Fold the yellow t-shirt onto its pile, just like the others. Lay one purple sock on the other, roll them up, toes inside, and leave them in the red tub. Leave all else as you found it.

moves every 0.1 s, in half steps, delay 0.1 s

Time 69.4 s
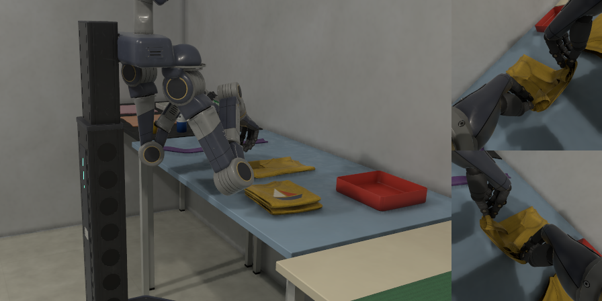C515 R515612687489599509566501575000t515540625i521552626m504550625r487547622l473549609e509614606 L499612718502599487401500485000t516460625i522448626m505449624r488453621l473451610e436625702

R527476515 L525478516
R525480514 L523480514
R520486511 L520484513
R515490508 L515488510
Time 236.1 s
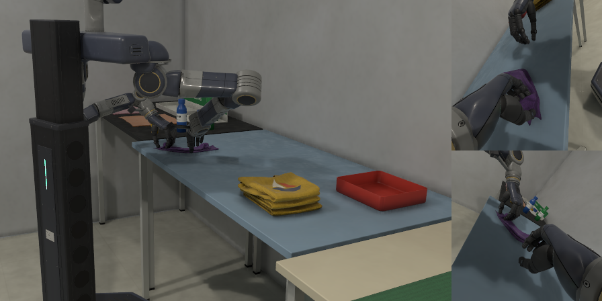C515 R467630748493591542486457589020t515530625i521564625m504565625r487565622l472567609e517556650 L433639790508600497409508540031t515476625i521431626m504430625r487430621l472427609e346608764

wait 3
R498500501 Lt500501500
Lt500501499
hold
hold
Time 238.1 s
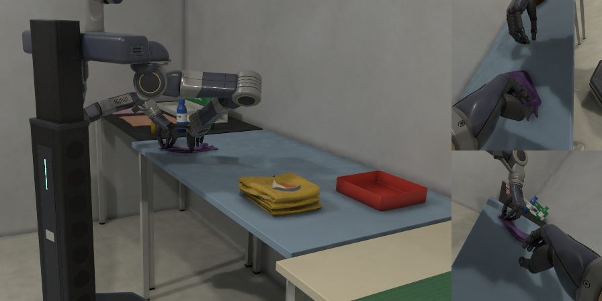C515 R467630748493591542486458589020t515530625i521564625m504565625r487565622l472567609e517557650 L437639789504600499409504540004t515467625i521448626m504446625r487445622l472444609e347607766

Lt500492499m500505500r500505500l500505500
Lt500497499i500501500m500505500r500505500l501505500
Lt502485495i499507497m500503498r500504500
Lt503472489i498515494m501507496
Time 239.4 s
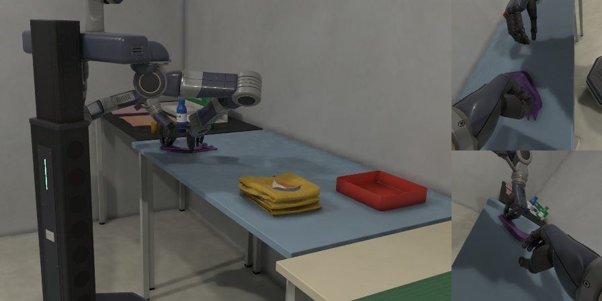C515 R467630749493591542486458589020t515530625i521564625m504565625r487565622l472567609e517557650 L437637789497600501409497540000t514464625i521450625m503450625r487453622l472451609e349604769

L513482494509500516500
L515482494509500518500
L516484491509500518500
L516490491507500519500
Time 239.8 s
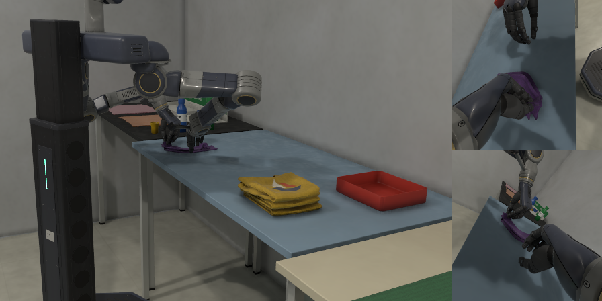C515 R467630749493591542486458589020t515530625i521564625m504565625r487565622l472567609e517557650 L440633788485599507410483540000t514464625i521450625m503450625r487453622l472451609e355598775

L516496491507500519500
L516498491509500518500
L517502493509500516500
L516504491506500513500
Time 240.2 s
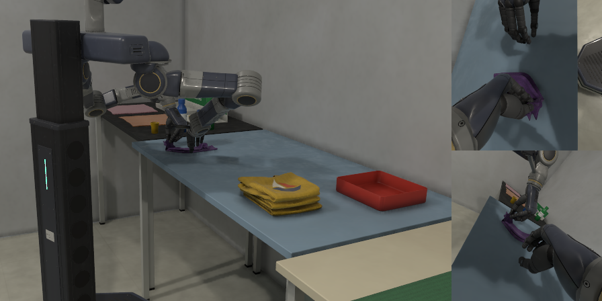C515 R467630749493591542486458589020t515530625i521564625m504565625r487565622l472567609e517557650 L443632787470595513413468538000t514464625i521450625m503450625r487453622l472451609e364593779

L512504492505500511500
L509504495505500509500
L505502496
hold
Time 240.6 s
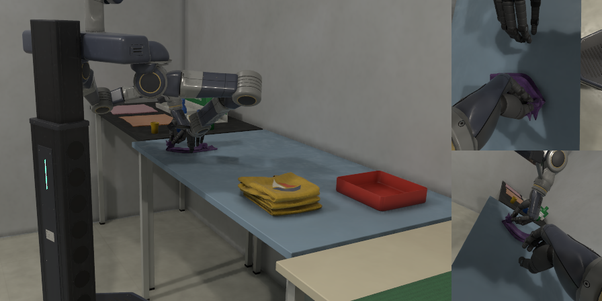C515 R467630749493591542486458589020t515530625i521564625m504565625r487565622l472567609e517557650 L446633786462591517417458537000t514464625i521450625m503451625r487453622l472451609e370590781

hold
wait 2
L498500501
L496500501
hold
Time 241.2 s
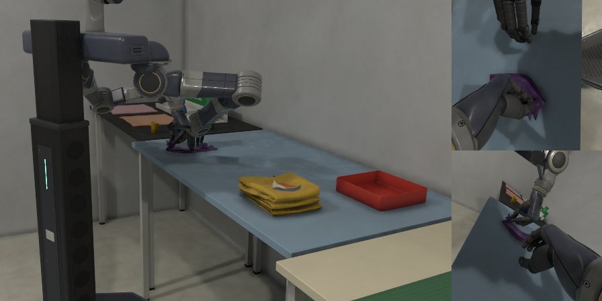C515 R467630749493591542486458589020t515530625i521564625m504565625r487565622l472567609e517557650 L446633785462591517417458537000t514464625i521450625m503451625r487453622l472451609e371590781

L498500499501500502500
hold
L499498498
L499498498
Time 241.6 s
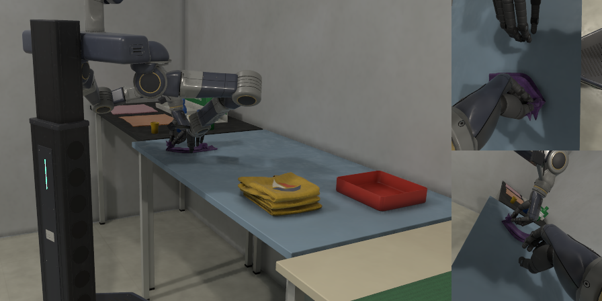C515 R467630749493591542486458589020t515530625i521564625m504565625r487565622l472567609e517557650 L446633786461590517417457536000t514464625i521450625m503451625r487453622l472451609e371590781

L501500498503500503500
L505502495504500505500
L507504494504500507500e519486503
L507506494504500507500
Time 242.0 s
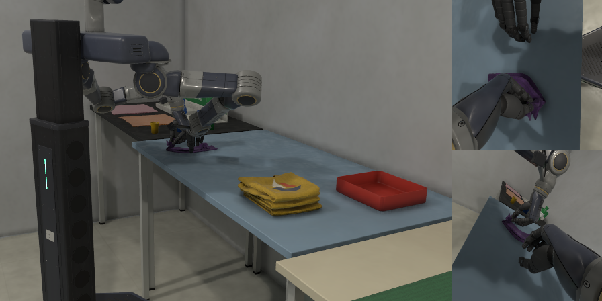C515 R467630749493591542486458589020t515530625i521564625m504565625r487565622l472567609e517557650 L447633785459589518418455536000t514464625i521450625m503451625r487453622l472451609e372589781

L509508495502500506500
L507510496501500504500
L505510496
L503506495502500501500
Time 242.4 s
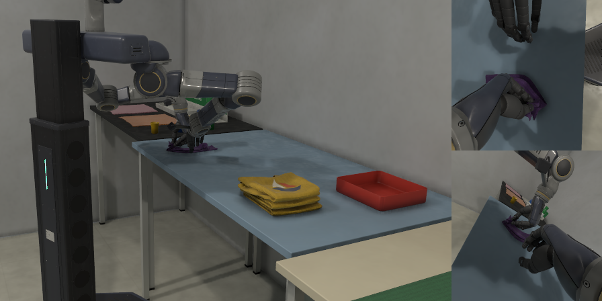C515 R467630748493591542486458589020t515530625i521564625m504565625r487565622l472567609e517557650 L449635784455587520420451535000t514464625i521450625m503451625r487453622l472451609e376587781

hold
L498500499500500500500
hold
hold
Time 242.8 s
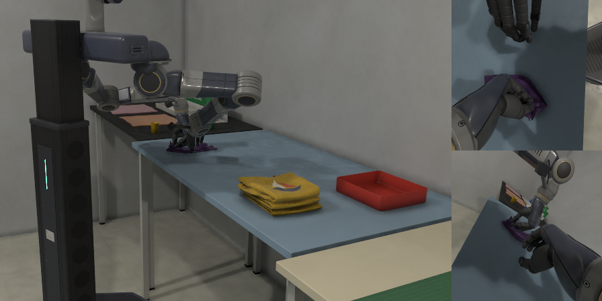C515 R467630748493591542486458589020t515530625i521564625m504565625r487565622l472567609e517557650 L449636784454586520421450535000t514464625i521451625m503451625r487453622l472451609e377587780

L499496498494500487500i498518491
L499496498489500474500t503476490i499508496m501500498r499493501l498494501
L499494498488500470500t501499497i500489500m501489500r499480502l498484502
L499494498488500472500t500517499i500477500m501479500r499470501l499476501
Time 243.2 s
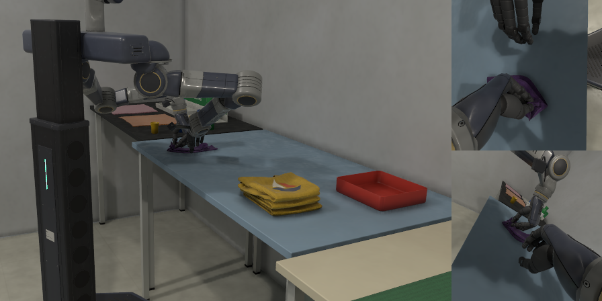C515 R467630748493591542486458589020t515530625i521564625m504565625r487565622l472567609e517557650 L450636784463591516416459537000t515464625i521449626m503450625r487452622l472450610e373590780

L501494498489500474500t500522500i500478500m500481500r500481499l502477499
L501496498489500474500t500521501i500481499m500486500r502492498l502486498
L501496498489500476500t500509500i500492499m500491500r501496499l502493498
L501496498490500480500t500502500l500497499
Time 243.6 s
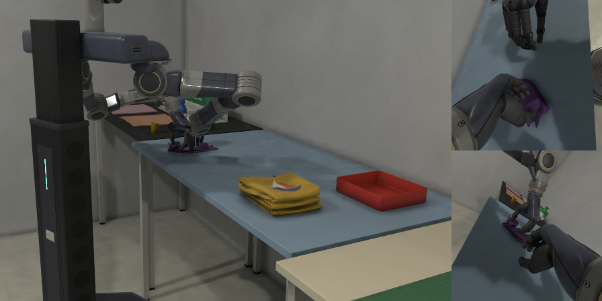C515 R467630749493591542486458589020t515530625i521564625m504565625r487565622l472567609e517557650 L451635783483598508410481539039t515481624i521426626m504429625r487427622l472424610e364597776

L503494497493500481500t500499500l500498500e483514490
L503496497493500483500i500501500
L501496498494500485500
L501496498494500487500
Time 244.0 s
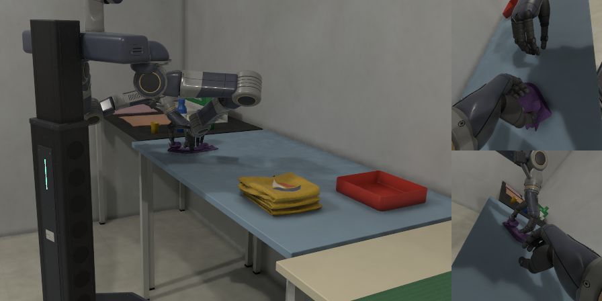C515 R467630749493591542486458589020t515530625i521564625m504565625r487565622l472567609e517557650 L452634783497600501408497540045t515483624i521423625m504424625r487423622l472421609e360601773

L503496497495500489500
L503496497496500493500
L501498498499500496500
hold
